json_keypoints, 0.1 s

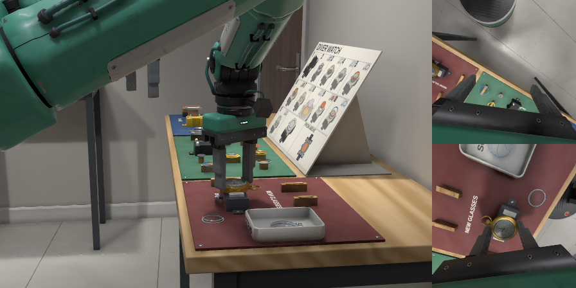R 557 -16 46, 0 1 -100, -99 -14 0, 53. L 492 247 183, 0 0 -100, 0 100 0, 110. Camera 72 -802 329, 48 85 -23, 87 -49 0
{"right": {"points": [557.2, -16.7, 166.2, 592.9, -10.9, 46.2, 521.1, -21.2, 46.3]}, "left": {"points": [491.7, 246.8, 302.9, 491.5, 311.6, 182.8, 491.5, 181.6, 183.0]}}

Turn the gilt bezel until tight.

{"right": {"points": [557.5, -16.1, 166.4, 598.1, -9.7, 46.3, 516.4, -21.6, 46.4]}, "left": {"points": [491.6, 246.4, 303.0, 491.5, 311.3, 182.9, 491.5, 181.3, 183.0]}}
